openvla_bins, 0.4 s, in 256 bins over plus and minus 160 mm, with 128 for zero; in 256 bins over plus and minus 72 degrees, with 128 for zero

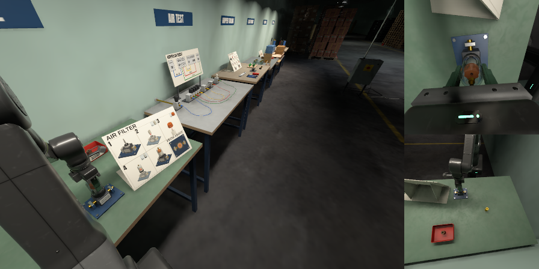R -463 219 665, 0 81 58, 87 28 -40, 46. Base. Camera 677, 0 -81 -58

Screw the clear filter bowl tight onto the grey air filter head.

128 129 127 128 194 176 85 128 128 128
